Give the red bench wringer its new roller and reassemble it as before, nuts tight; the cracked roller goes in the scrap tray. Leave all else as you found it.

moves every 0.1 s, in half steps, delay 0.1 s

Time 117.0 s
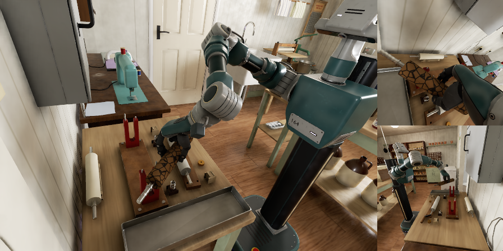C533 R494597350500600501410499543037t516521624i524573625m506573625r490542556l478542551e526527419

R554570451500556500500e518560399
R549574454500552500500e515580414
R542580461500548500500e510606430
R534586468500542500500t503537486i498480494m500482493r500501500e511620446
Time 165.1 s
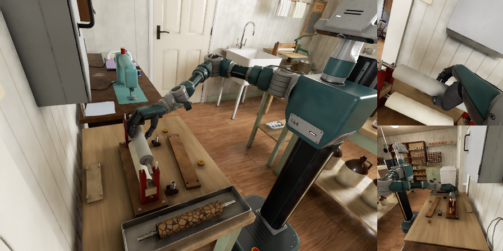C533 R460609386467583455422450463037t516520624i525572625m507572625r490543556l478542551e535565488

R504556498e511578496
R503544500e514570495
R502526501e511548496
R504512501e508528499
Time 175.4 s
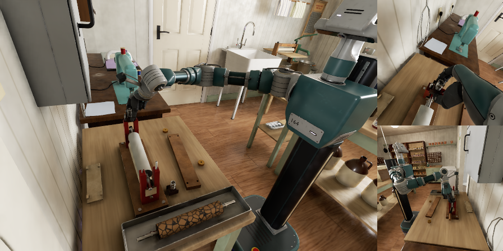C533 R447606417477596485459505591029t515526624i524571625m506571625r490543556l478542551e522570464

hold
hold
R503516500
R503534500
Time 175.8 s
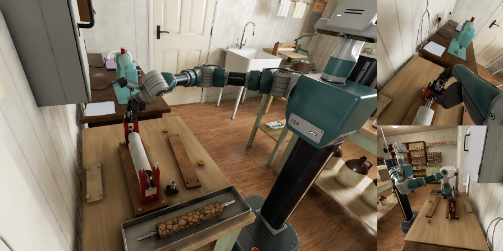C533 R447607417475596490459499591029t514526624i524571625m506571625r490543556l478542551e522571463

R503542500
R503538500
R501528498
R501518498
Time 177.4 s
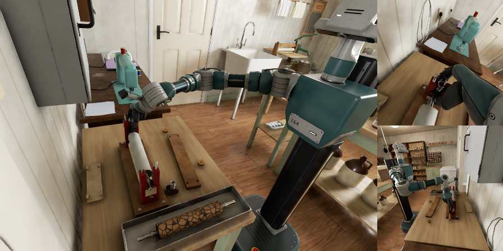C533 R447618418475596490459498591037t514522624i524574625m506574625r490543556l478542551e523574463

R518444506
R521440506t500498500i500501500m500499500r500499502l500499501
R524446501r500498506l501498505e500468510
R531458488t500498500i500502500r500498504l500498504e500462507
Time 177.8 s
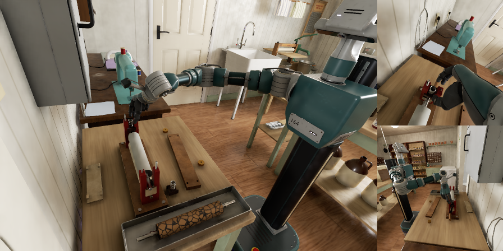C533 R450607419474596490459499591037t515521624i524572625m506574625r490543556l478542551e523570466

R548472469r500499506l501499505e497456500
R566488449m501501500r500499505l501499504e493458490
R575502436l501499504
R578516429r500500502l500500502
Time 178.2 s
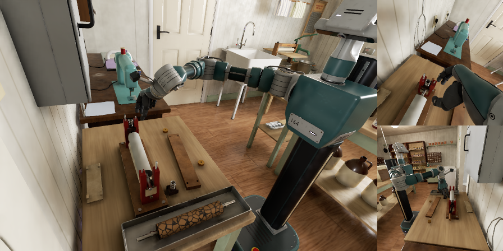C533 R459600413474596490459499591039t514520624i524574625m506574625r490541564l479539557e523561466

R574526428r500500501l500500501
R570530430
R568532433
R565534436501498498500
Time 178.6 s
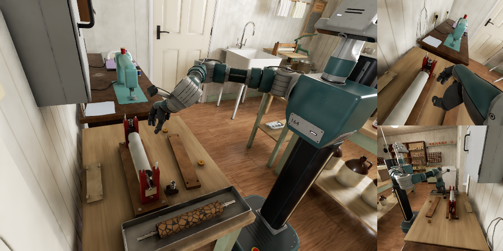C533 R475605397474596490459498591040t514520624i524574625m507575625r490540566l479539560e520564457

R566538435
R566542432500500497500
R564546431
R563550432
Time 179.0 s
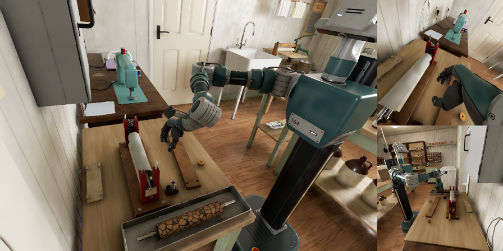C533 R487612385474596490458498591040t514520624i524574625m507575625r490540566l479539560e518564445

R556552435
R549554442
R531548458
R515536476
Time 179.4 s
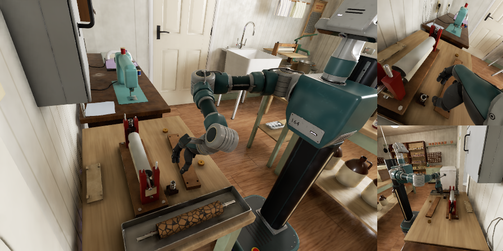C533 R500625369474596490459498591040t514520624i524574625m507575625r490540566l479539560e518570430

R507518490
hold
hold
hold
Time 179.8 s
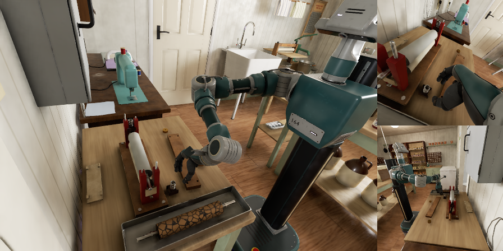C533 R502630365474596490459498591040t514520624i524574625m507575625r490540566l479539560e519573426

R501500498
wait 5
R498496499
R497496500
hold
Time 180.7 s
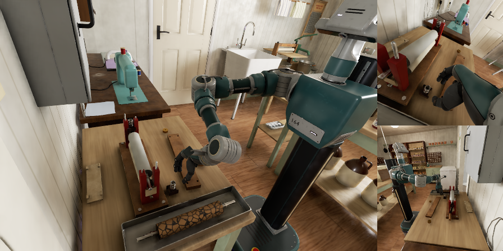C533 R502630365474596490458498591040t514520624i524574625m507575625r490540566l479539560e519572426

hold
hold
R492520494e500490490
R481544488500498500500e500478480
R480556487e502482474
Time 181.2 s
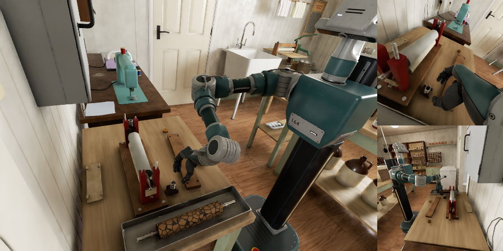C533 R501632365474596490458498591040t514520624i524574625m507575625r490540566l479539560e519571426

R484556488e504490475
R490546493e504502478
R495530496t501502500i500499500m500497500
R498514499t501504500i500497500m500495500
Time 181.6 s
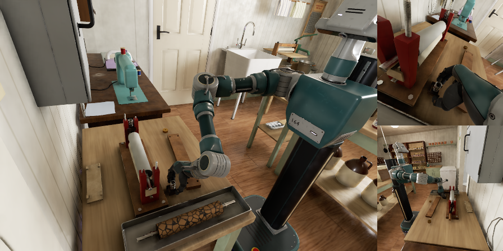C533 R496643363474596490458498591040t514520624i524574625m507575625r490540566l479539560e520569420

hold
Rt500503500i500496500m500495500
Rt500498501m499500500
Ri500497501
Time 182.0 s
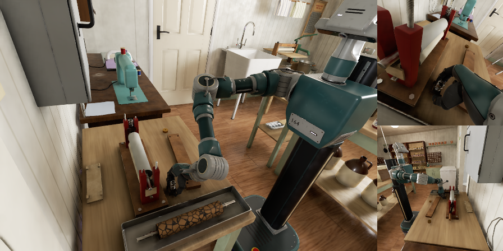C533 R496645363474596490458498591034t515523624i524572625m507571625r490540566l479539560e520570420

Rt500499500i500497501m500501500
Ri500495500
Rt500503500i500498500m500499500
Rt501513498i499495499m500495499r500500499l500500499
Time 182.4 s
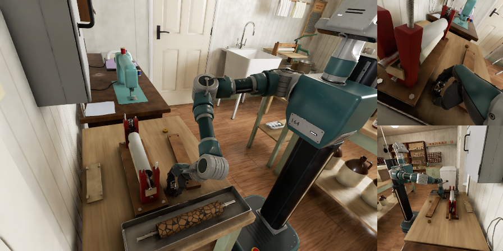C533 R496645363474596490458498591034t515520625i524568626m506571625r490540566l479539560e520570420

Rt502523494i498491497m500490497r500500497l501500497
Rt503527492i498487496m500489496
Ri498486496r500500497l501501497
R504500501t502525492i498484495m499488495r500500497l501500497
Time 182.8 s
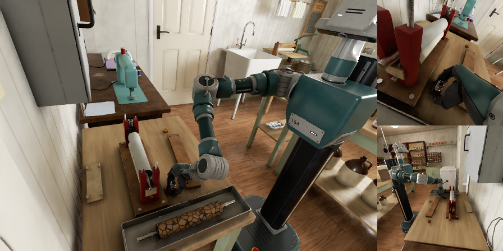C533 R496645363474596490458498591030t515524624i523568626m507569625r490540564l479539558e520570420

R506502499l500500498
Rm499488496r500500497l500500498
hold
Rt503526492i499485496r500501497l500501498
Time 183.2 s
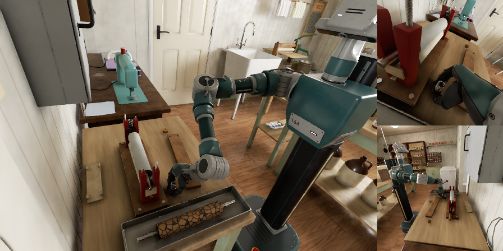C533 R496646363474596490458498591029t515524624i523568625m506568625r490540559l479539554e520570420

hold
R503492500
R503476500r499501499l500501499
R500452500
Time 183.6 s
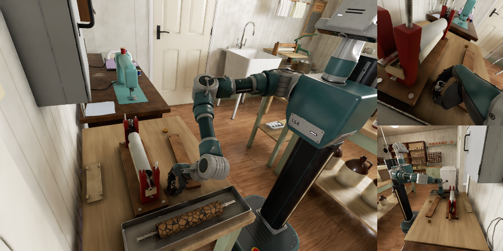C533 R496644363474596490458498591029t515524624i524568626m506568625r490541557l479540552e520570420

R498426499498500499500e495440506
R498410499497500498500r500501499l500501499
R498402496496500499500e502412507
R492400494494500498500e508406503
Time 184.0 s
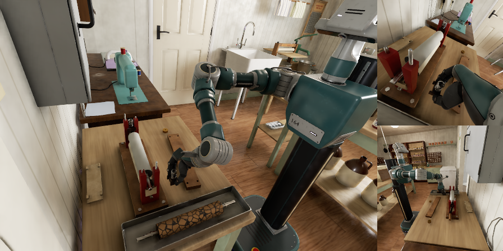C533 R496631363475596488458500591029t515524624i524568626m506568625r490542557l478541551e519559422

R489398492495500496500e511414508
R486402489495500496500e511436508
R479402484494500498500e511452506
R474408481494500498500e510462500
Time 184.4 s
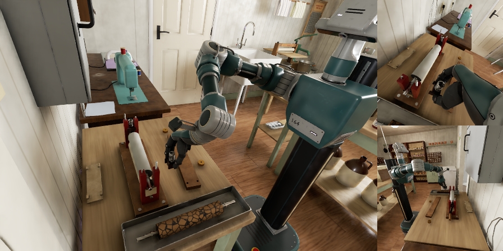C533 R492606360477596483458506591029t515524624i524568626m506568625r490542556l478542551e521541424

R467414478494502498500
R462432474495500496500
R462460471497500498500
R463490472497500500500
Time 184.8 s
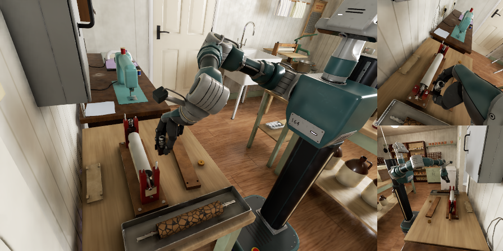C533 R484590355480596479459511590029t515524624i524568626m506568625r490542556l478542551e523534422

R466518475497500500500
R476538482
R490554490
R498556496499500502500
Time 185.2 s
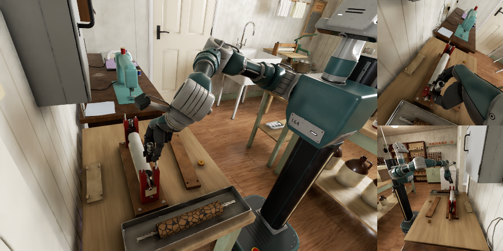C533 R478595351480596478459512590029t515524624i524568626m506568625r490542556l478542551e524537416

R503546500
R503528500
hold
R503500500
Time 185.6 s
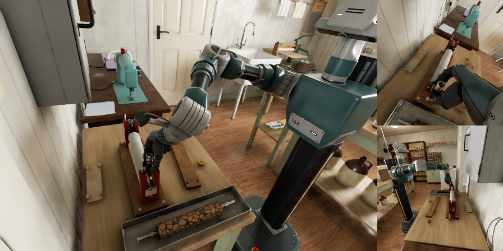C533 R477604351480595478459512590029t515524624i524568626m506568625r490542556l478542551e522542416

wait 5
R503500500
R501502498
R500506500
R501508498
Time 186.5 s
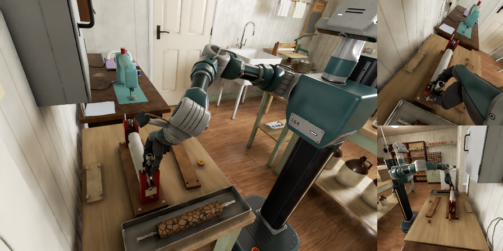C533 R477604351480595478459512590029t515524624i524568626m506568625r490542556l478542551e522542416

R502506497
R506502495
R506502495503500502500
R506504495511500506500
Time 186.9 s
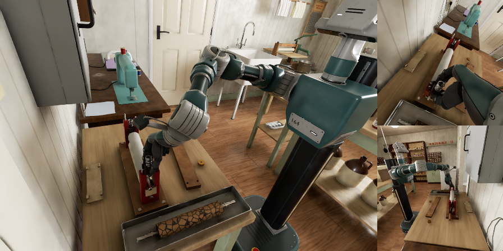C533 R477605350480595478459512590029t515524624i524568626m506568625r490542556l478542551e522543415

R505506494515500506500
R505508494517500508500
R505506496512500507500
R504502498
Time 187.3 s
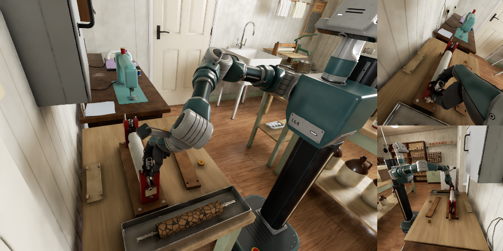C533 R477607350475596487459502591029t515524624i524568626m506568625r490542556l478542551e524544409

hold
hold
R503518500
R503536500
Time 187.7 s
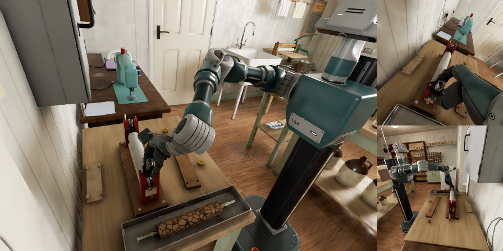C533 R477607349474596489459499591029t515524624i524568626m506568625r490542556l478542551e524544408

R503542500
R503538500
R503528500
R503516500
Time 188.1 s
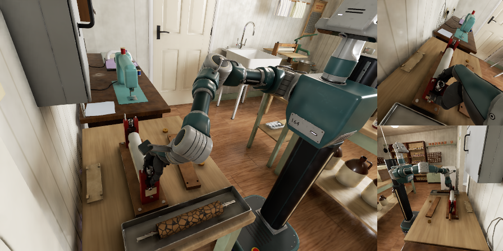C533 R477615350474596489458499591029t516524624i524568626m506568625r490542556l478542551e524549407

R503510500
hold
R503508500
hold
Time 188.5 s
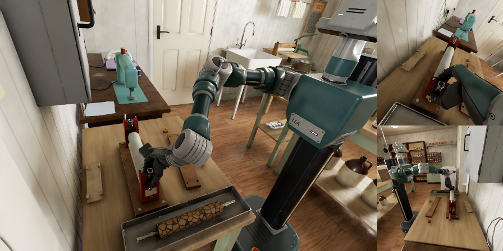C533 R477617349473596489459499591029t516524624i524567626m506568625r490542556l478542551e524549407

R501500498500500500500
hold
hold
hold
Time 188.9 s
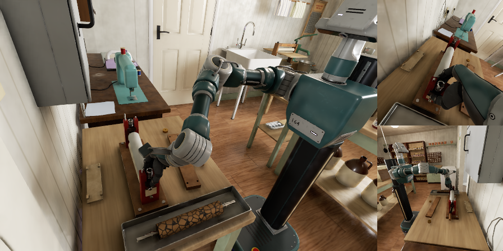C533 R477617349473596489459499591029t516524624i524568626m506568625r490542556l478542551e524549407

R503498500
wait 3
R503500500t501525493m500490497r500501500
R503504500t500512497i499493498m500495498
R503510500t501500500i500501500m499500500r500499500
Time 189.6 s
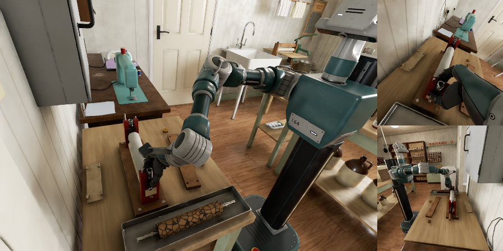C533 R477616349474596489459499591029t516524624i524568626m506568625r490542556l478542551e524549407

R503510500501498498500t500499500m500501500r500499500
Rt500499500i500502500m500502500
Rt500499500i500502500m500503500
Rt500497500i500503500m500505501
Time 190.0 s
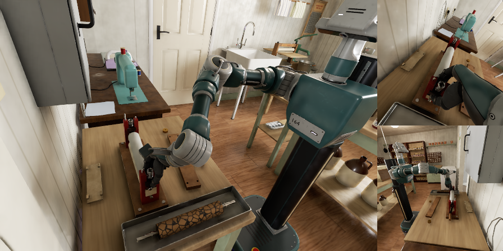C533 R477617350474596490458498591033t516521624i524569626m506568624r490542556l478542551e524549407

R503504500t500496500i500503500m500507501
R504500501t500498500
R508482503m499507502
R512462507m499507502
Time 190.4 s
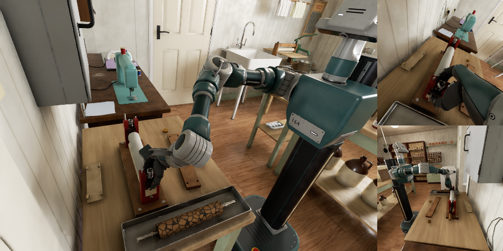C533 R478617349474596490458498591039t516518624i524573626m506571624r490542556l478542551e524549407

R517446508i500502500m500501501r500500502l500499501
R518438506t500498500i500504500m501501500r500499504l500498504
R517442508502496501500t500493500i499509500m501506500l501497504
R517450510504490501500t499488500i499513500m500512500r500499506l501499505
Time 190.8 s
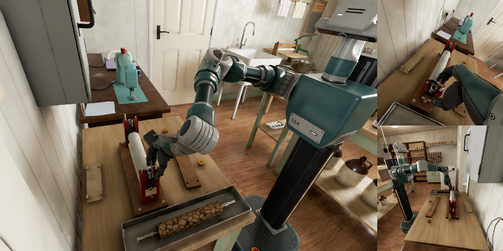C533 R480607351474596489458499591043t516518624i524575626m506576626r490542558l478541552e524543410

R522448524507480498500t499486500i500515500m500514500
R532446541510470497500r500500504l500500503e502444557
R538464563512462497500r500500502e505438576
R538490579515454496500r500500502l500500502e503456592
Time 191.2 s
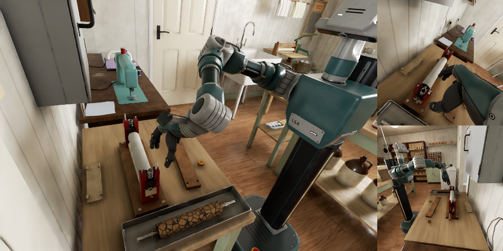C533 R484597355476597490448496585070t515505625i524590626m506590626r490541564l479540557e524533419

R534516585516448495500
R529534584516442495500e495510614
R529548582515440494500e498526616
R527556578513438492500
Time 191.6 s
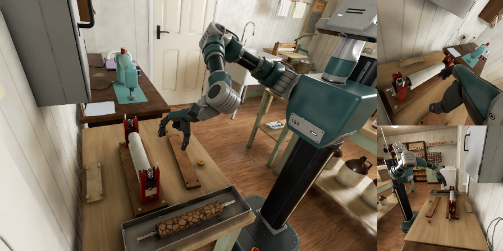C533 R492598374483598494417490555076t515501624i524593626m506592626r490541566l478539559e524528442

R525560574513438492500
R524564571512440491500
R524570568509444492500e529558614
R519572564506448492500e538574613
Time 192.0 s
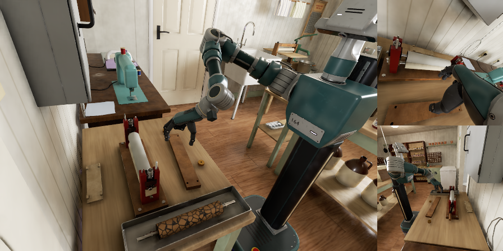C533 R498612392492600498401493511076t514501624i524593626m506592626r490541566l478539559e527536467

R517572558505454494500e543582602
R513568550505464494500e540570577
R508554533502476497500
R505538516501486498500
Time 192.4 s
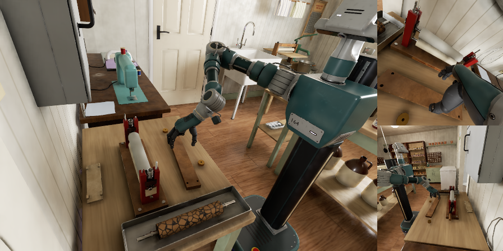C533 R502628405499600501403499476076t514501624i524593626m506592626r490541566l478539559e535551488

R504518505e509520514
R503504500500498500500e508518513
hold
hold
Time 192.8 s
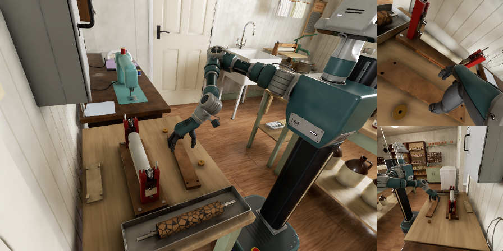C533 R502633407500600502405501470076t514501624i524593626m506592626r490541566l478539559e537556491

R501498498
hold
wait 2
R494480491t501505500i500496500m500496500
R486460479500498500500i500491500
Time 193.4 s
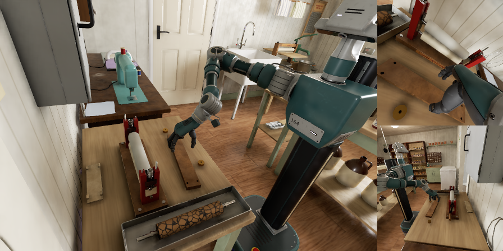C533 R502633407500600502405501470076t515502624i524593626m506592626r490541566l478539559e537556491

R473448462500496500500t500505500i500496500m500495500
R458442449500496500500t500505500i500496500m500495500
R448442439500494500500t500501500i499500500m500500499
R446444435500494500500t500507500i499496500m500497499r500500499l501500499
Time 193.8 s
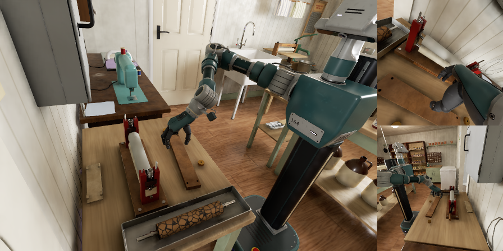C533 R494621398500600502406501467062t515508624i524586626m506586626r490541566l478539559e534551486

R445448434500494500500t500501500i500499500m500498500r500499500l501500500e470468440
R443450432500492500500t500506500i500498500m500496500e472470437
R442454431500492503500t500499500m500499500r500500501e473480432
R442462431500494503500e476484432
